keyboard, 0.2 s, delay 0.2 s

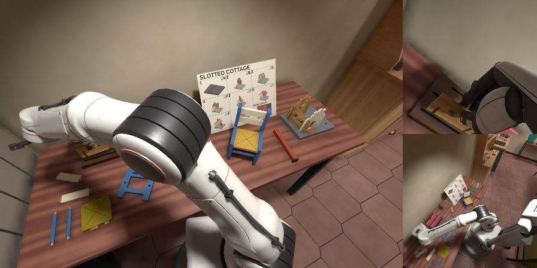R -454 588 443, 5 99 9, -39 -6 92, 0, tips 21 55 176, 35 75 178, 9 77 177, -14 58 83, -30 58 75. Base. Camera 726, 0 78 63, 100 0 0

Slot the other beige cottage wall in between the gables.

> d1 r1
